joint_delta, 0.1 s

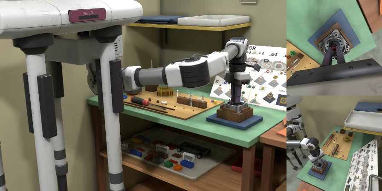R joints 85 98 -83 93 -81 97 -142, 664 -327 876, -1 1 -100, -48 -88 0, 15. Torso joints 520. Base. Camera -696 -983 1309, 73 62 -27, 64 -77 -2

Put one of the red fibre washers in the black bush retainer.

R500497497501497497501494 B500500500
